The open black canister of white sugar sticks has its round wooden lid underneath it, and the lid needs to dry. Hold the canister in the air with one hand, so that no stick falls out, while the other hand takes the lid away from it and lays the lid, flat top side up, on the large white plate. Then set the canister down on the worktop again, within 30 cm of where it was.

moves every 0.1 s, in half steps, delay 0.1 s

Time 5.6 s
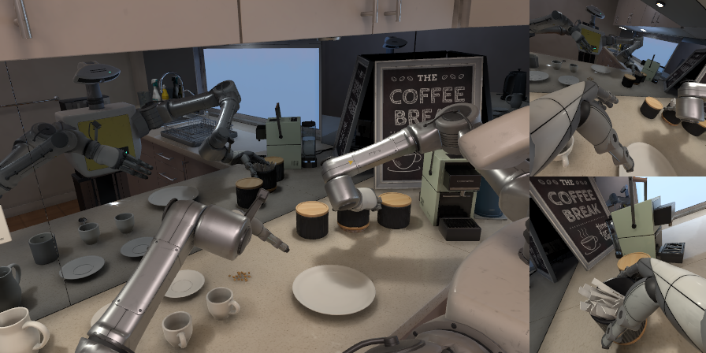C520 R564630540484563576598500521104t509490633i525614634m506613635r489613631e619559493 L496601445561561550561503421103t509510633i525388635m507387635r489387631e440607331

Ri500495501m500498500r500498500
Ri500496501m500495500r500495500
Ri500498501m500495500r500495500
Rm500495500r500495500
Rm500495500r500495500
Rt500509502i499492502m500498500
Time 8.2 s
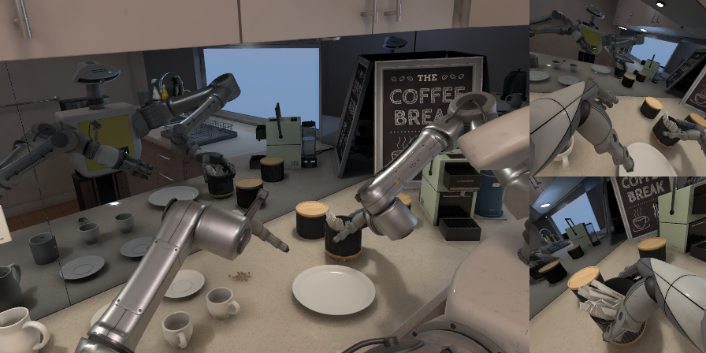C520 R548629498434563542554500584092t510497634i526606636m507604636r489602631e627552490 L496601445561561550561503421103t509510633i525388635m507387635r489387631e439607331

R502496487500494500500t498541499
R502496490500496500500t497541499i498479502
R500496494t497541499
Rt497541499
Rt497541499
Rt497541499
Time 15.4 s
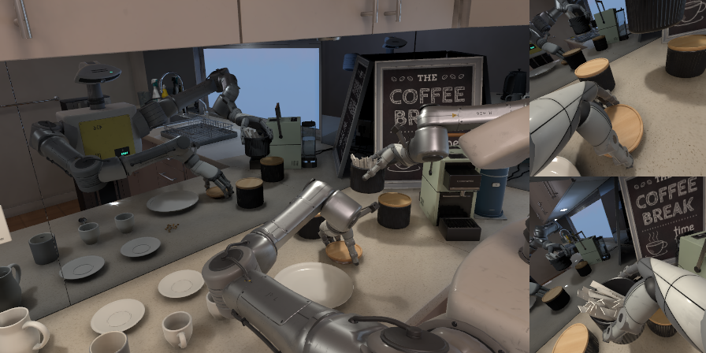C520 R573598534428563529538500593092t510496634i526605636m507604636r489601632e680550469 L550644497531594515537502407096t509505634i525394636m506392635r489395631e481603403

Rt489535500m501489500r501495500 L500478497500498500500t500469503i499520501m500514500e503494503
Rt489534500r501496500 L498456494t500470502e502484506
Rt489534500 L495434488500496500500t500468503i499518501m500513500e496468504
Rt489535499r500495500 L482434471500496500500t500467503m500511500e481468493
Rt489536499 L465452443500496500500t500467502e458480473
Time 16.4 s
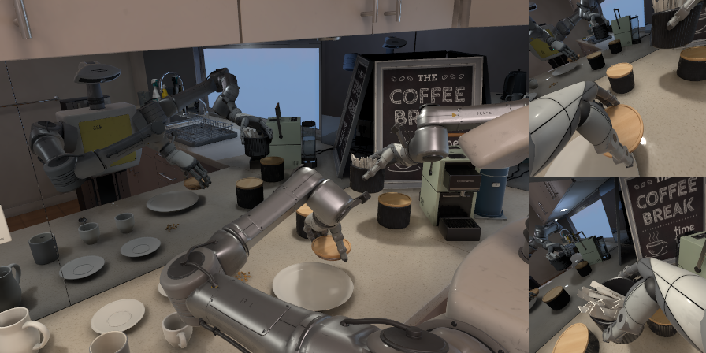C520 R573598534428563529538500593092t510496634i526605636m508604636r490601632e680550469 L536630477530594518544503410094t509506634i525396636m507393635r488397632e464597390

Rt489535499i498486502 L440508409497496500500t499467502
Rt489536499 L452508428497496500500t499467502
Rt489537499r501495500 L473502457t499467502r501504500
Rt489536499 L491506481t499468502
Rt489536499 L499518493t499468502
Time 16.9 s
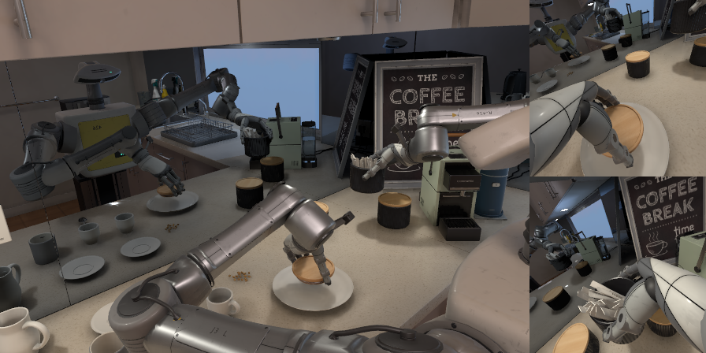C520 R573598533428563529538500593092t510496634i526605636m508604636r489601632e680550468 L523632457530594519547503412094t509506634i525396636m507393635r488397632e451599373

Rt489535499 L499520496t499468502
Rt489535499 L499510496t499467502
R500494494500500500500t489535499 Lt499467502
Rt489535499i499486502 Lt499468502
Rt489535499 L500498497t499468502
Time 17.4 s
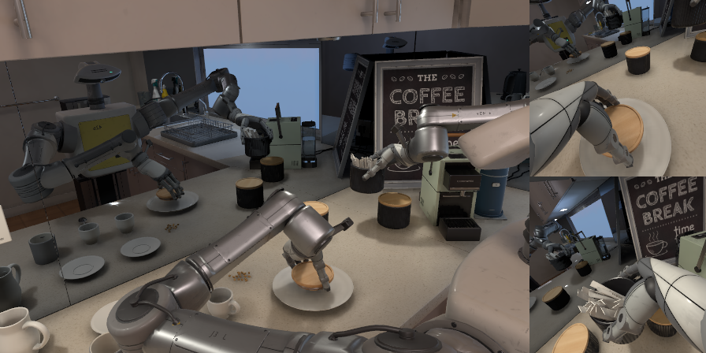C520 R573598534428563529538500593092t510496634i526605636m508604636r490601632e680550468 L523635456530594518547502412094t509506634i525396636m507393635r489397632e451600372

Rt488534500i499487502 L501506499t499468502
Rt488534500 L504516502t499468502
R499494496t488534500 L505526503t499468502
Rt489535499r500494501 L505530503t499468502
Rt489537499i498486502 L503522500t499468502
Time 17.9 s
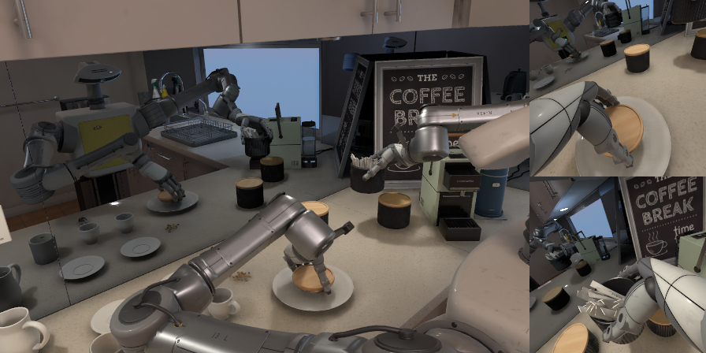C520 R573598534428563529538500593092t510496634i527605636m508604636r490601632e680550468 L524639457530594517547502412094t509506634i525396636m507393635r489397632e452602372

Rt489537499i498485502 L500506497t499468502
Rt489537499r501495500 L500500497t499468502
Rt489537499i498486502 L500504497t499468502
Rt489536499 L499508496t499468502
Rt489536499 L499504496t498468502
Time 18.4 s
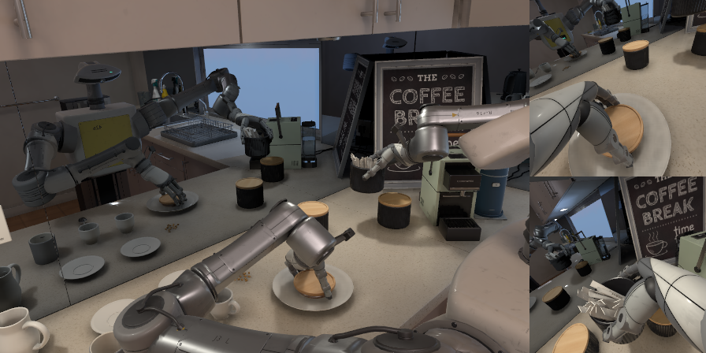C520 R573598534428563529538500593092t510496634i526605636m508604636r490601632e680550469 L524642458530594518547502412094t509506634i525396636m507393635r489397632e452605373

Rt489536499 Lt498468502
Rt489536499 Lt498468502
Rt489536499 Lt498468502
Rt489536499 L500500497500498500500t499484502i499509501m500506500r500502500
R499496493t489536499 L500500497500496500500t500499500i500500501m500501500r500500501
R498496491t489536499 L500498497500496500500t500501500i500499500m500499500r500499500
R496496493t489536499i499486502 L500498497500494500500r500499500
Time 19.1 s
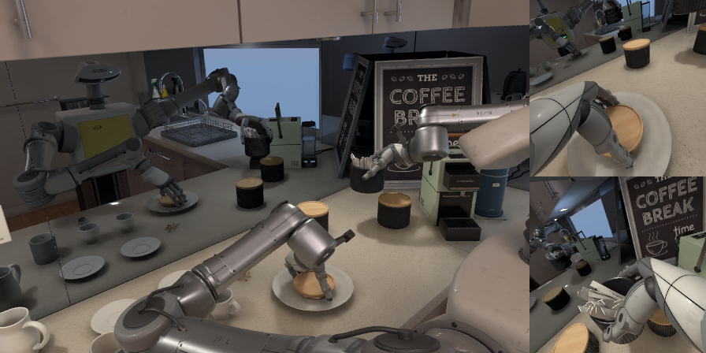C520 R573598533428563529538500593092t510496634i526605636m508604636r490601632e680550469 L524643458529594518548502412096t509507634i525395636m507393635r489396632e453605373

R492496488t489536499 L500498497500494500500i500499500m500499500r500499500
R487498479500504500500t489536499 L502496496500494500500t500499500m500499500r500498500
R474500464500508500500t489536499e463482519 L502488496t500503498i500495499m500494500r500495500
R455504443500512500500t489536499e441472530 L500476497t499510495i499491496m500489497r500488497
R446516433500516500500t489536499r500494501e420472542 L498456494t499511494i499489495m500490496r500487496
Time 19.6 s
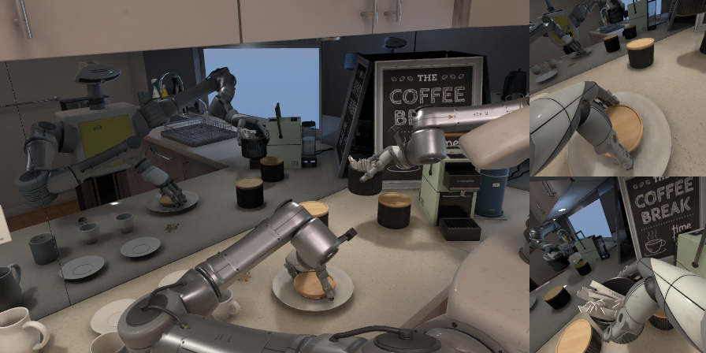C520 R570599529429563531540500592092t510496634i527605636m508604636r490602632e677548471 L524642458528594519552501415101t509509633i526392636m507389635r489393632e453605374

R446536433500516500500t489535499e402478547 L496432493t499505497m500495497
R457554445500512500500t489535499 L491418490503498497500r500496498
R474566464t489535499i498487502r501495500 L481420482506494492500t500499501
R488570481t489536499 L469428471512490484500i500499500e470490451
R498570491t489535499 L460436461517488477500e462510427
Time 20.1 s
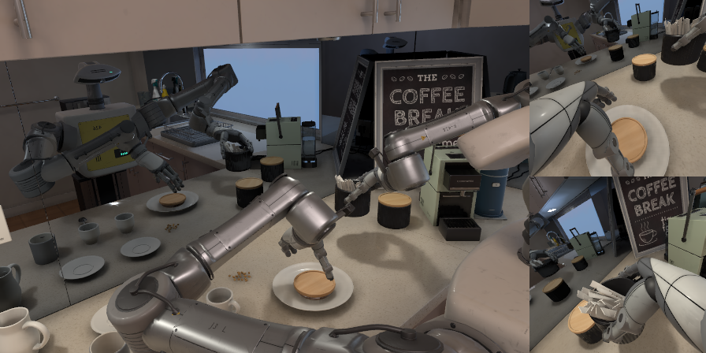C520 R558610516433563539550500586092t510496634i527605636m508604636r490601632e656545481 L522625456531593522554502416103t508517629i525381631m507380632r489380628e451595373

R499568493t489535499 L452444455520484474500e463518416
R499568496t489535499 L446448451521484473500
R500558497t489535499 L446452451520484471500
R502540496t489535499 L449452452519484473500
R503520495t489535499 L457458458517486477500
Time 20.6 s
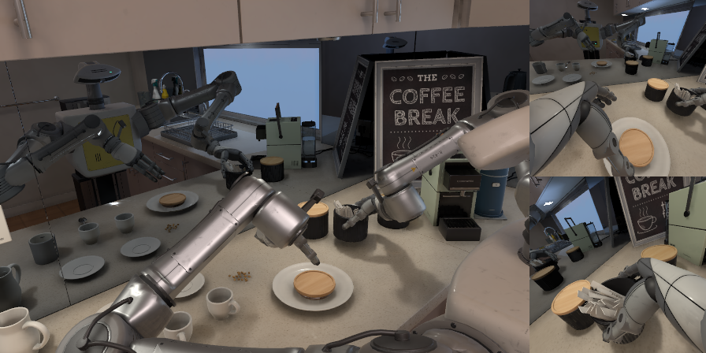C520 R557630515433563539550500587092t510496634i527605636m508604636r490602632e648552487 L510609446546578543566502425103t508517629i525380631m507380632r489380627e441598350

R502504496t489535499 L471470470512490484500
R503502497t489535499m499489499 L483482483506496489500
R501506499t489535499 L493492493
R501506499500502500500t489535500
Rt489535499m500489500
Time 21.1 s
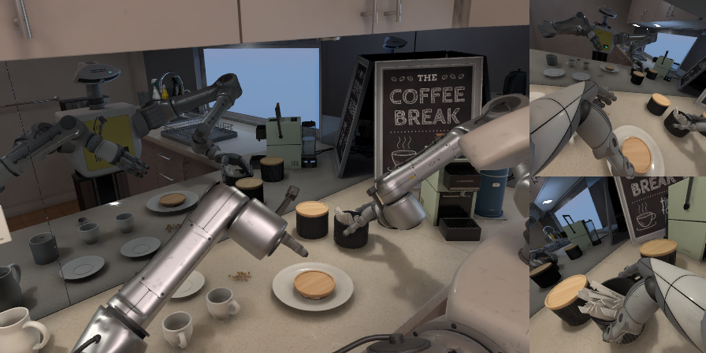C520 R557634515433563539550500587092t510496634i526605636m507604636r490602632e646555488 L503602440552567553571500430103t508517629i525380631m507380632r489380627e439599336

Rt489534499i499487502
Rt489535499
R500496497t489535500 L500498497
Rt489534500
Rt489534500
